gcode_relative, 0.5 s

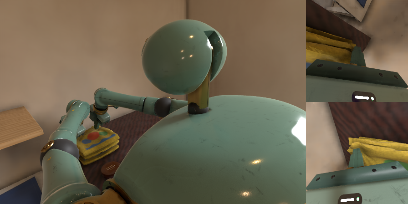R 739 -72 67, 49 7 -87, -86 -12 -49, 0. L 754 70 60, 58 17 -80, 76 24 60, 0. Base. Camera -72 265 487, 69 -64 -35, -70 -72 -6

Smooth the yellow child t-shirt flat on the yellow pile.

T1 G91 G1 X0.1 Y0.0 Z1.6 A0.0 B0.0 C0.0 S0.5
T2 G91 G1 X-0.1 Y-1.7 Z1.1
